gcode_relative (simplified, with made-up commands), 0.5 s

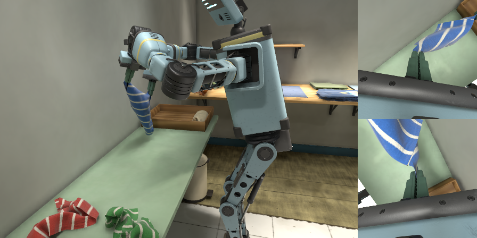R 497 70 244, 15 33 -93, 95 -29 5, 2. L 494 306 362, 47 -23 -85, -72 -66 -22, 2. Base. Camera -32 1307 548, 27 -91 -32, -96 -28 -3

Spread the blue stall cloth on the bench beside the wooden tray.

T1 G91 G1 X6.5 Y-10.1 Z14.4 A-8.0 B-1.0 C5.0 S0.4
T2 G91 G1 X10.2 Y14.7 Z-26.9 A-1.1 B7.3 C17.6 S0.0
